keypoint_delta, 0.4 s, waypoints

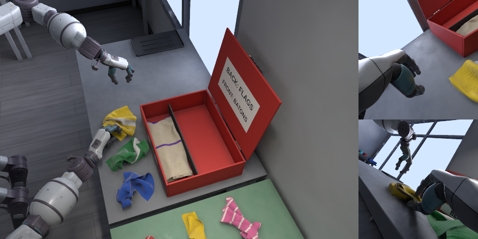R -312 1216 879, 40 64 66, 33 -77 55, 22, tips 21 37 153, 30 79 155, 6 79 154. L -299 1142 1178, 0 100 1, -95 0 -32, 40, tips 21 -28 153, 29 -88 155, 6 -89 154. Base. Camera 1254, 0 78 63, 100 0 0

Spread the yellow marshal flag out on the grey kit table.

R507499512502498502499505497t500500500i500500499m500499500 L500500500496500499504500501t500500500m500500499 B500500500
